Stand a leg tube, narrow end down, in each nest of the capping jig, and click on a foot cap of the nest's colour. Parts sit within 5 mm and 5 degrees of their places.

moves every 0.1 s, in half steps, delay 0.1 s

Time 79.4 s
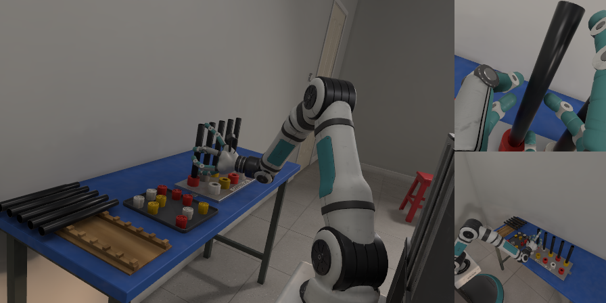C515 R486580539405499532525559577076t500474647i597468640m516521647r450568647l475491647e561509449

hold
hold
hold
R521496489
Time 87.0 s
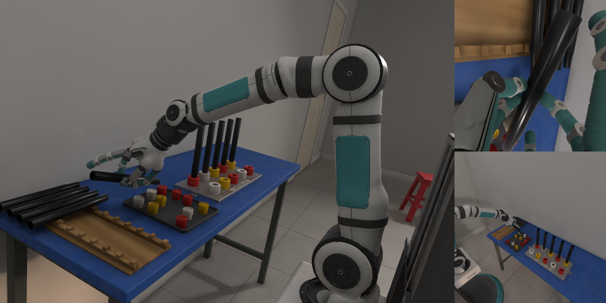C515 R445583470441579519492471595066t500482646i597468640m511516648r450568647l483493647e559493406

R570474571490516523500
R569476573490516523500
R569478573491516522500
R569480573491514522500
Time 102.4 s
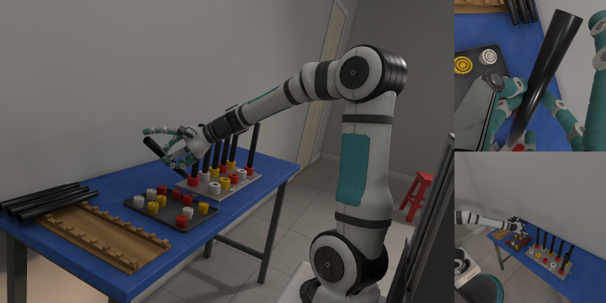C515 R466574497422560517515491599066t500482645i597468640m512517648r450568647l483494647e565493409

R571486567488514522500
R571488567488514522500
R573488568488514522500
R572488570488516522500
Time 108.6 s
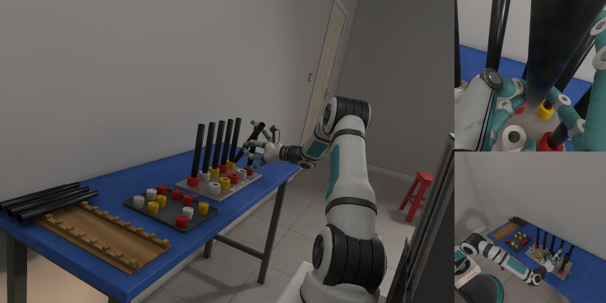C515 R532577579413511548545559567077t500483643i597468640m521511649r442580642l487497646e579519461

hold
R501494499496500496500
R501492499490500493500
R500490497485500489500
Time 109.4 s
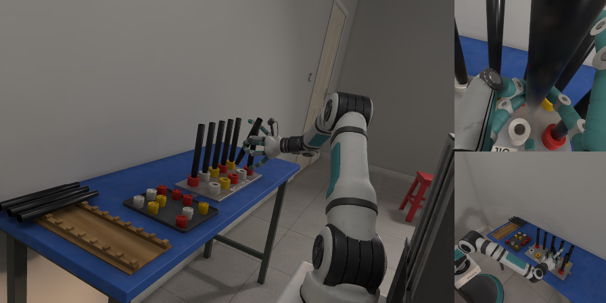C515 R532575579416530545553563557077t500483643i597468640m521511649r442580642l487497646e577516457

R499490499482502487500
R499490499481500485500
R500488497481500485500
R500490497482502487500
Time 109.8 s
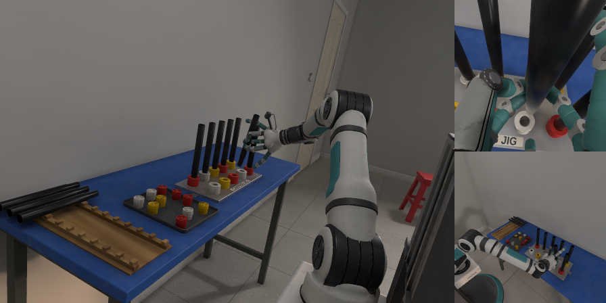C515 R532574579420545540560565547077t500483643i597468640m521511649r442580642l487497646e576515456

R499490499484502485500
R500494497487500488500
R501498499488500492500
hold
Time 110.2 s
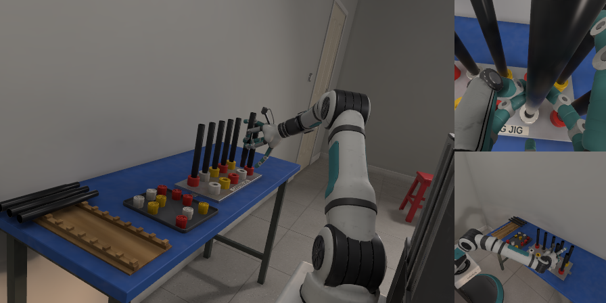C515 R532574579425556535566564539077t500483643i597468640m521511649r442580642l487497646e575516457

hold
hold
hold
R498504496501500499500
R497514494504500498500
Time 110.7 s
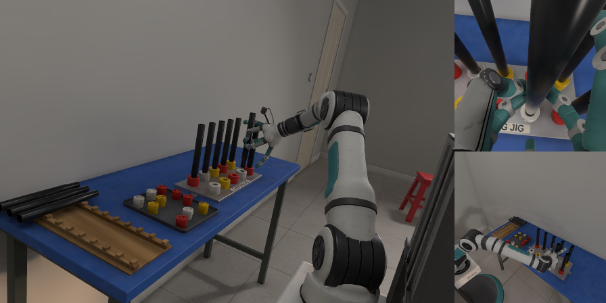C515 R532574578426557535567563539077t500483643i597468640m521511649r442580642l487497646e575516457

R497516494
R500516497
R501514499
R501516499
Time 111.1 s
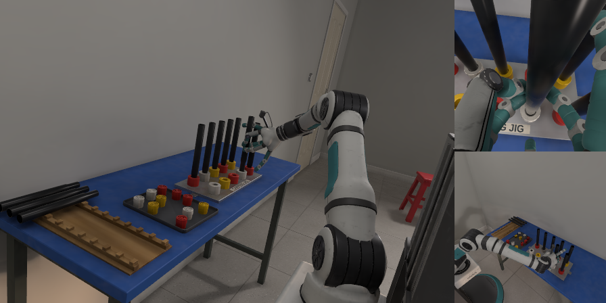C515 R531579578426557536567563540077t500483643i597468640m521511649r442580642l487497646e575516458

R500520497
R500524497
R500526497
R500524497
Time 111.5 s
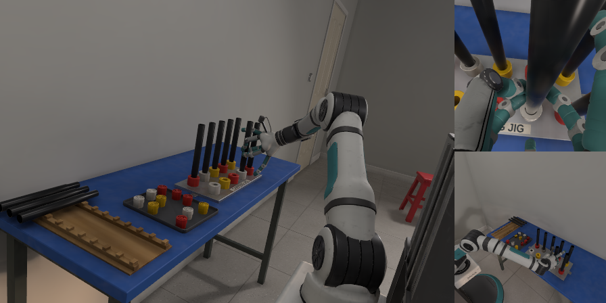C515 R531584578426557536567563540077t500483643i597468640m521511649r442580642l487496646e575517459

R500512497
hold
hold
Rt500486499m505507500r506492504l492497500
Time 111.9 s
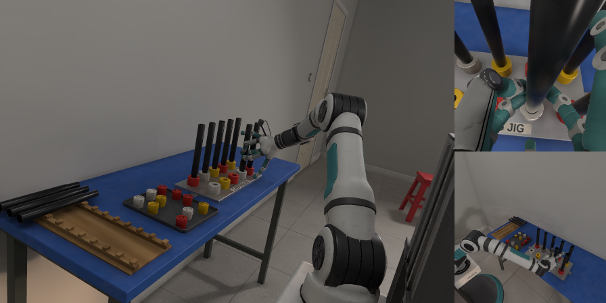C515 R531586578426557536567563540077t500483643i597468640m522511649r442580642l488496646e575517459

Rt500489496
Rt500489496r506492503
Rt500491502m502509500r504494502l492498500
Rt500494505m498510499r503495501l493498500
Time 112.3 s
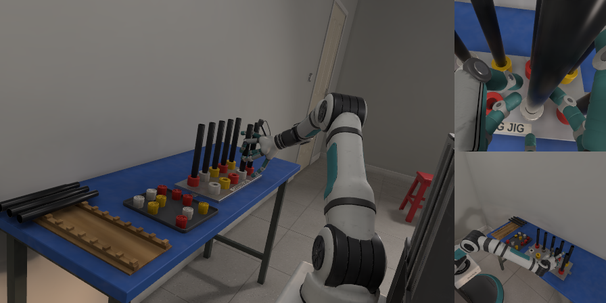C515 R531586578426557536567563540083t500471639i597468640m526517649r448572646l481494646e575517459

Rt500496506m496510499r502497501l495498501
Rt500499504m496506498
hold
Rm498502499
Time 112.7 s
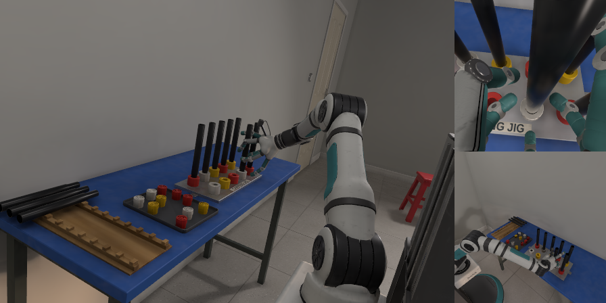C515 R531586578426557536567563540086t500466646i597468640m521527647r450568647l475492647e575517459

hold
hold
hold
hold
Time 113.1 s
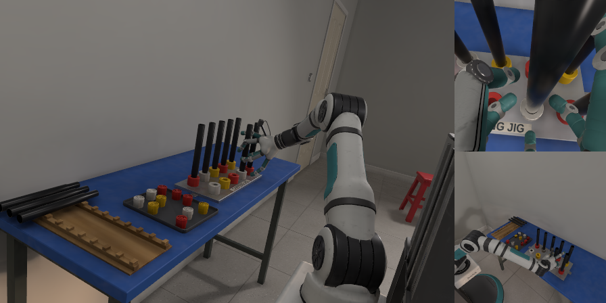C515 R531586578426557536567563540086t500466646i597468640m520528647r450568647l475492647e575517459

hold
hold
hold
R521494486
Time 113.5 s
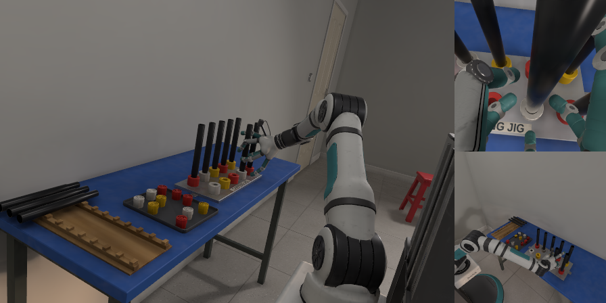C515 R531586578426557536567563540086t500466646i597468640m520528647r450568647l475492647e575517459

R543490474
R564484458
R573480442501498499500
R570478426505490494500
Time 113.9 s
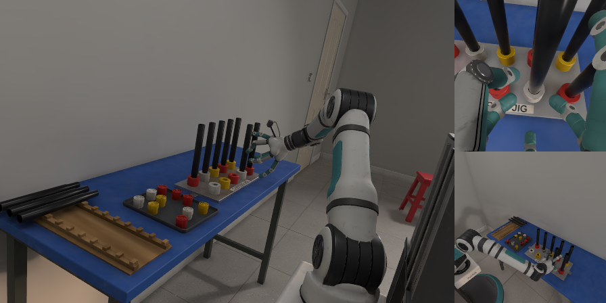C515 R544583569426557536567562540086t500466646i597468640m520528647r450568647l475492647e579511452

R557480416509484490500
R532482408511480488500
R507482399512478487500
R485484400513478485500
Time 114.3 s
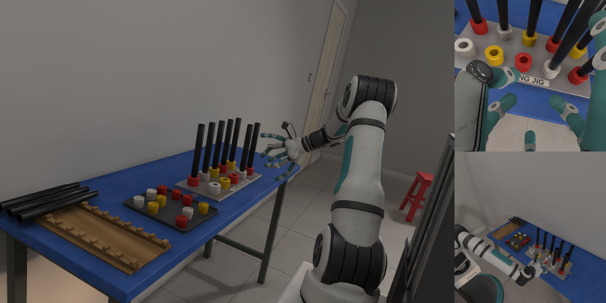C515 R552580550426560531565553554086t500466646i597468640m520528647r450568647l475492647e581502438

R464488403512478487500
R447492409512478487500
R439494415512478487500
R433494419512478487500
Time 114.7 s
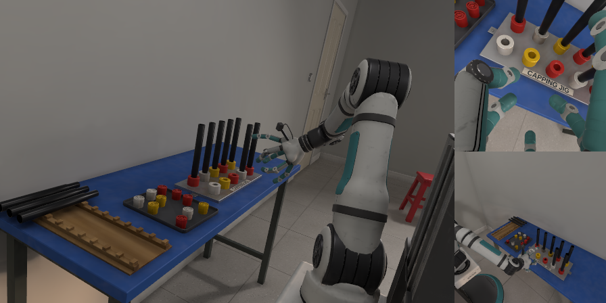C515 R541578529428564526560540569086t500466646i597468640m520528647r450568647l475492647e576495421

R429496423512480487500
R423498428512480487500
R421498432512478487500
R422498435512478487500
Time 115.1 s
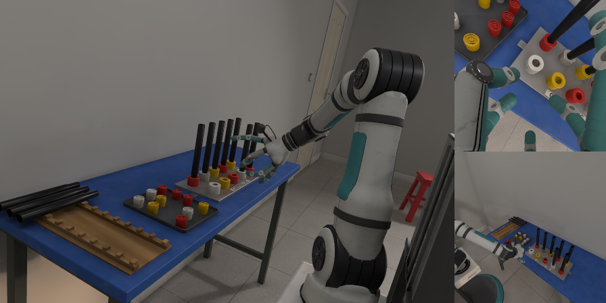C515 R525578513432570522552526581086t500466646i597468640m520528647r450568647l475492647e572492407

R420500436511480488500
R416500438511480488500
R415500442514480488500
R415502442514480488500
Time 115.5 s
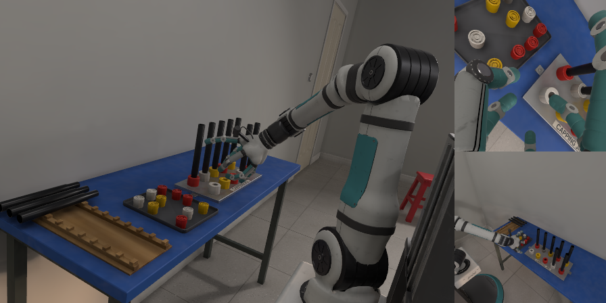C515 R506578499436574518541513590086t500466646i597468640m520528647r450568647l475492647e572491398

R413502444512478489500
R414504446511478488500
R412504448512480487500
R412504448514480488500
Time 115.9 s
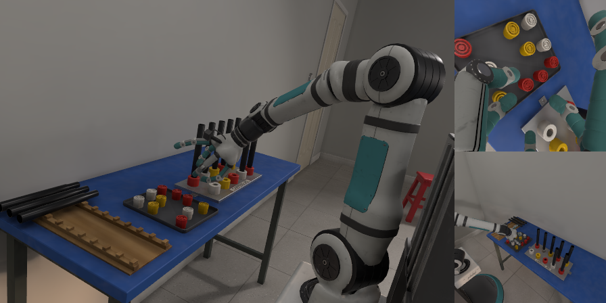C515 R487580487441579516527500596086t500466646i597468640m520528647r450568647l475492647e573491397

R411504449512480489500
R410506451512480489500
R410508451512478489500
R410506454512478489500
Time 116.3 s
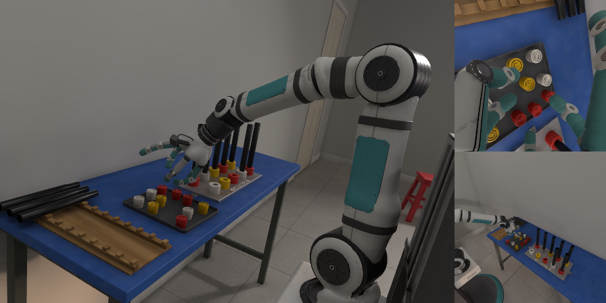C515 R466581476446583515511489599086t500466646i597468640m520528647r450568647l475491647e568492401

R410506454514480488500
R408508455514480488500
R408510455511480488500
R410512457511480488500
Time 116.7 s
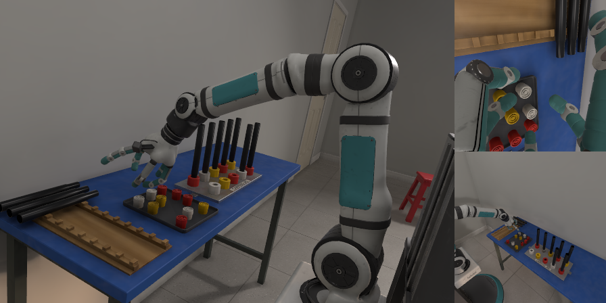C515 R446584466453587516494479598086t500466646i597468640m520528647r450568647l475491647e557493406

R409512458512480489500
R407514460512480489500
R409516461512480489500
R409520464514480488500
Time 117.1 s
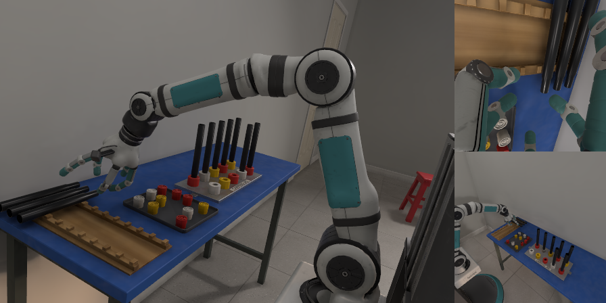C515 R427587457458589517479472594086t500466646i597468640m520528647r450568647l475491647e545497409

R413524468512480489500
R431528478510484492500
R453526490506490497500
R477514496
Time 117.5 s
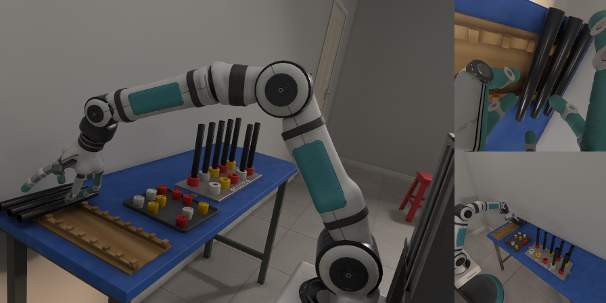C515 R409594451463591519464467587086t500466646i597468640m520528647r450568647l475491647e525507411

hold
hold
R501498501500500500500
hold
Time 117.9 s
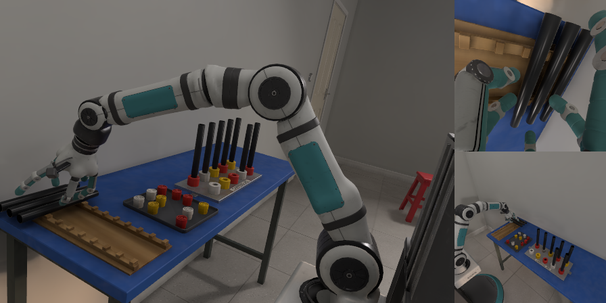C515 R408594451463591519464466587086t500466646i597468640m520528647r450568647l475491647e524507411

hold
R504496501
hold
Rt500508500m495493500
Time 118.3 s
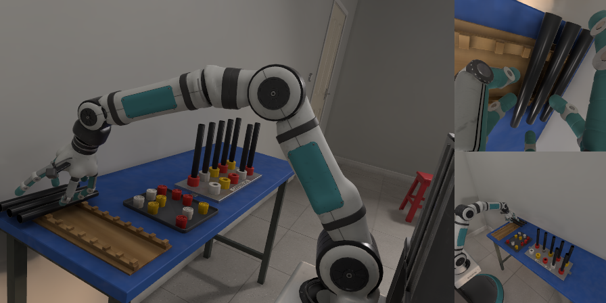C515 R408594451463591520463466587086t500466646i597468640m520528647r450568647l475491647e525507411

hold
hold
hold
hold
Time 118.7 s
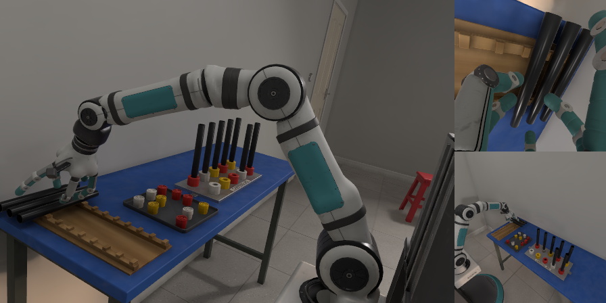C515 R408594451463591519463466587075t500474646i597468640m515521647r450568647l475491647e524507411

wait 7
R503498503
R504498504
hold
hold
hold
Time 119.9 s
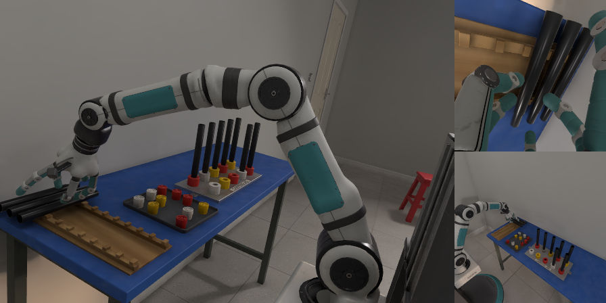C515 R408594452463591519463466587075t500474646i597468640m515521647r450568647l475491647e525507411

R494516503
R486536506501498501500
R481544510
R483540509
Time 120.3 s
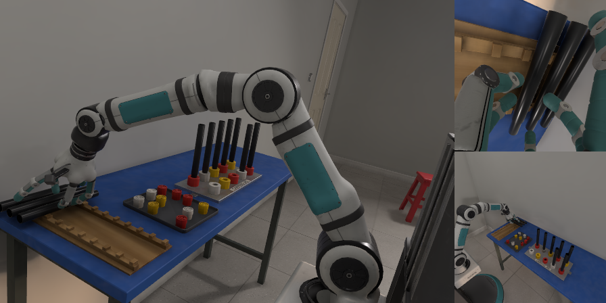C515 R405601453463591520463466586075t500474646i597468640m515521647r450568647l475491647e521510412

R488530508
R492520506
R499510504
hold
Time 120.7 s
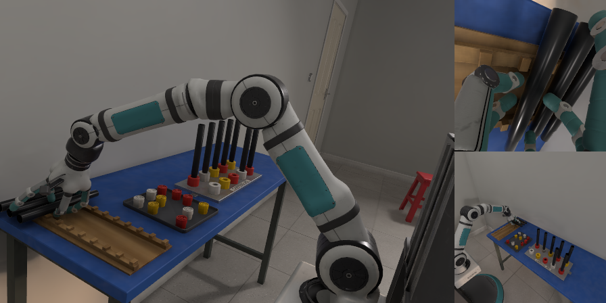C515 R403607454462591520463466586075t500474646i597468640m515521647r450568647l475491647e517513414

hold
hold
Rt500508500m496494500l508503500
hold
Rm496494500
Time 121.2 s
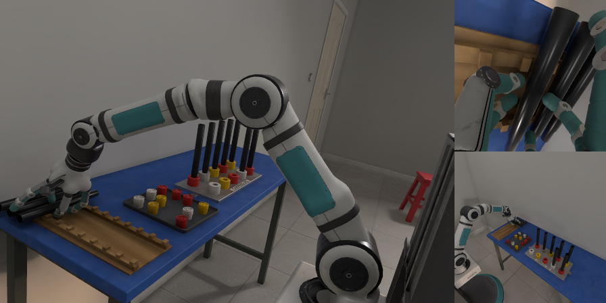C515 R403607454462591520463466586071t500477646i597468640m514519647r450568647l478493647e518513414

Rt500503500
Rt500504500m496494498l503501499
Rt500505500m494491496l504502498
Rt500505499m492489494l505502498
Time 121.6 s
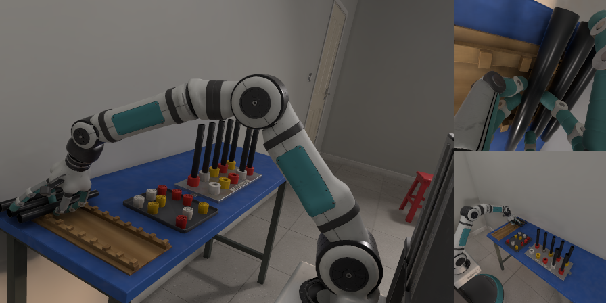C515 R403607454462590520463466586067t500481647i597468640m513517648r450568647l481494647e518513414

Rt500505498m491487492l506502497
Rt500505497l507503497
Rt500505495m491486491l507503496
hold
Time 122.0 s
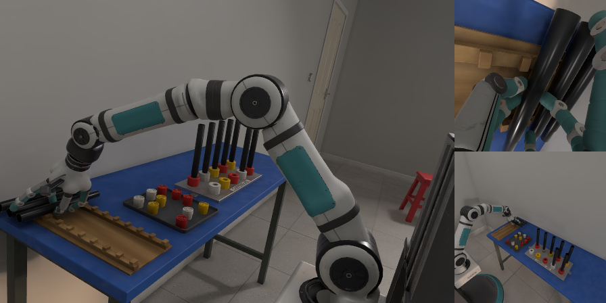C515 R403607454462590520463466586066t500482647i597468640m512517648r450568647l482493647e518513414

hold
R509472505499502501500
R519446512497504506500
R541432526494508513500
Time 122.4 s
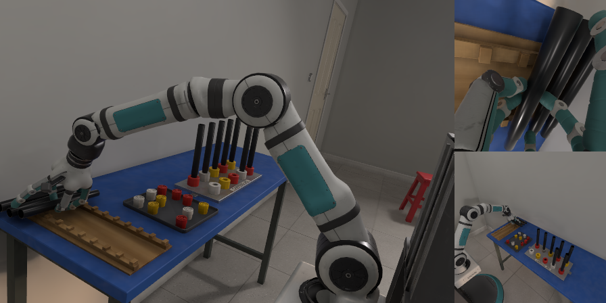C515 R404601455461590520465466587066t500481645i597468640m512516647r450568647l483493646e521510413

R559432539487514521500
R572436549486516525500
R578448554486516525500
R581456557486516525500
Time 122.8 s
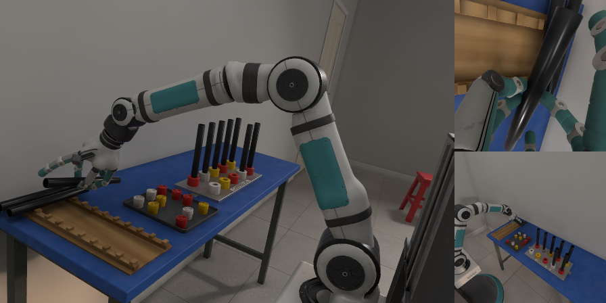C515 R419588465447584516481470593066t500481645i597468640m512516647r450568647l483493646e538500413

R582462558486516525500
R584466557486516525500
R585470558486516525500
R584472559486516525500
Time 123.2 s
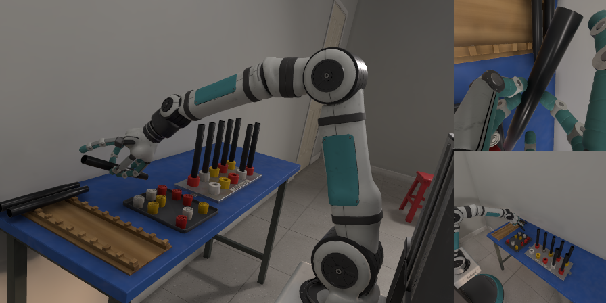C515 R437580478434574515498478598066t500481645i597468640m512516647r450568647l483493646e553495412

R582474561486516525500
R582476561486516525500
R585478561486516525500
R585480561486516525500
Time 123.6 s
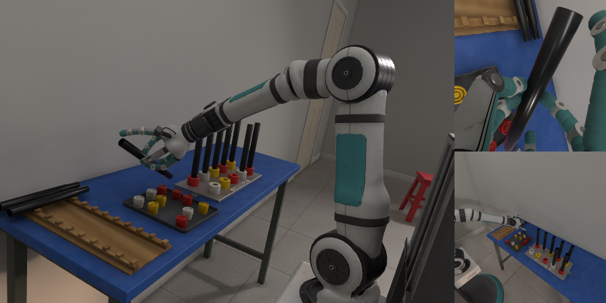C515 R455574491423561516513491599066t500481645i597468640m512516647r450568647l483493646e562493410

R582480561489516525500
R581484562489518525500
R583486564486518525500
R581486565486516525500
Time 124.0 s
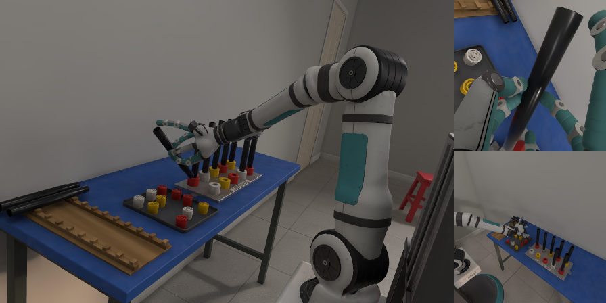C515 R473570506414547521526504596066t500481645i597468640m512516647r450568647l483493646e566493411

R581488565486516525500
R581488565486516525500
R578490565486516525500
R577492567487516526500
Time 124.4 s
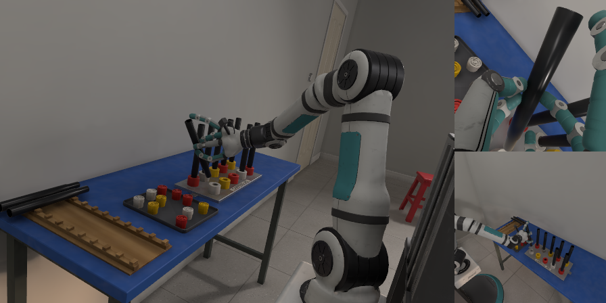C515 R491567520410533527535521591066t500481645i597468640m512516647r450568647l483493646e568494419

R577492570487516526500
R577494570486516525500
R574496570486518525500
R572498573486518525500
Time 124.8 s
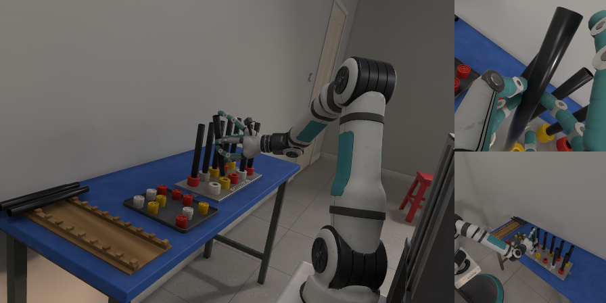C515 R508566536408518536540538583066t500481645i597468640m512516647r450568647l483493646e571498430

R568498577487516526500
R562502580487516526500
R554506581487516523500
R536508570491514516500
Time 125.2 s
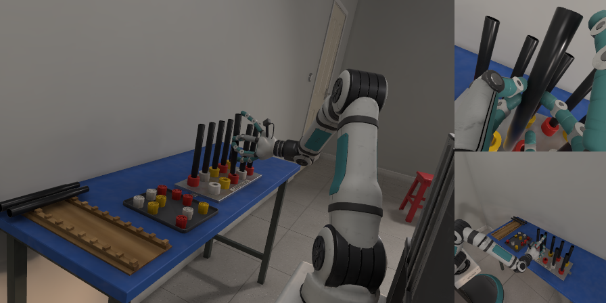C515 R522566555411505545541554574066t500481645i597468640m512516647r450568647l483493646e575505443

R517510553496508510500
R506504529499504504500
hold
hold
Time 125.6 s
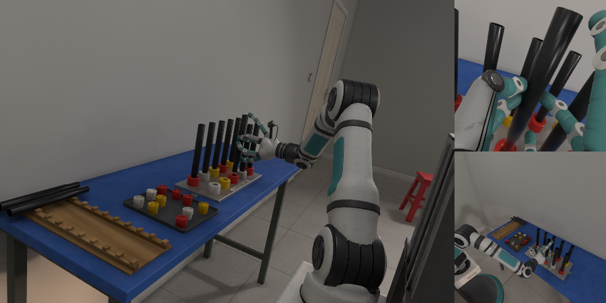C515 R524568563412502548541558571066t500481645i597468640m512516647r450568647l483493646e575508449

hold
hold
hold
R498500496
R497500494
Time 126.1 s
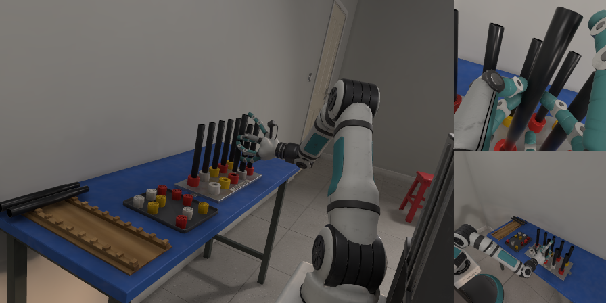C515 R524568562413502549541557571066t500481645i597468640m512516647r450568647l483493646e575508448

R498498496
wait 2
R499502499499500499500
R497506500498500496500
R499510499
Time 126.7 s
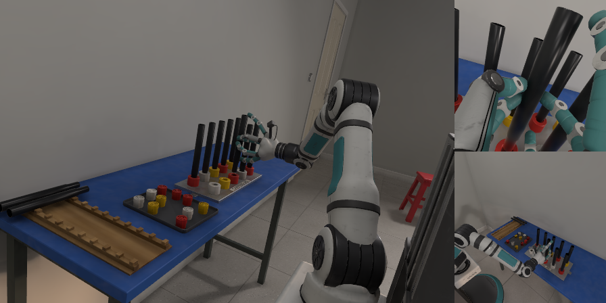C515 R524569562413504549541558570066t500481645i597468640m512516647r450568647l483493646e575508448

R500514497
R500516497
R501514499
R501508499
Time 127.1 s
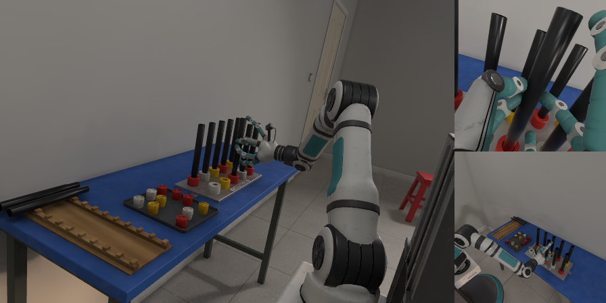C515 R524572562413504549542557570066t500481645i597468640m512516647r450568647l483493646e575509450

hold
hold
hold
R500510497
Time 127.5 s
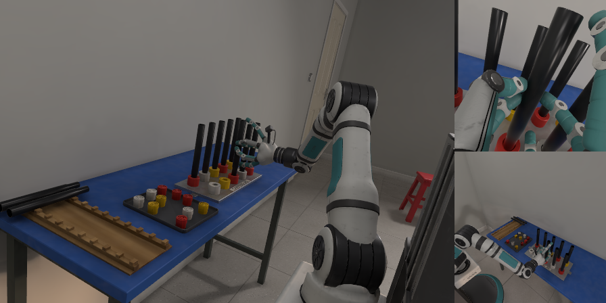C515 R524573562413504549542557570066t500481645i597468640m512516647r450568647l483493646e575510450

R500524497
R499528499
R500524497
R500512497
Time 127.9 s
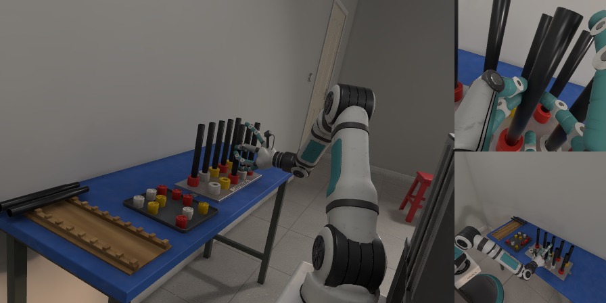C515 R524579562413504549542557570066t500481645i597468640m512516647r450568647l483493646e575512453

R501504499t500501502m498498498l500502500
Rt500501503m496497498l499504501
Rt500502503m495496497l499506501
Rt500492501m499502498l493501500
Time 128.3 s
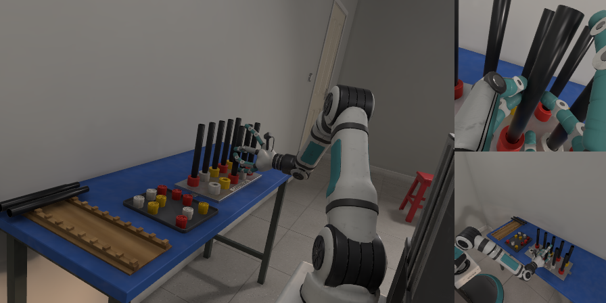C515 R524579562413504549542557570067t500481648i597468640m513516648r450568647l482493647e575512453

Rt500490498m502505499l492499500
Rt500490497m504507499l492497499
Rt500494497m505506501l494496499
Rt500500499m502502501l499498499
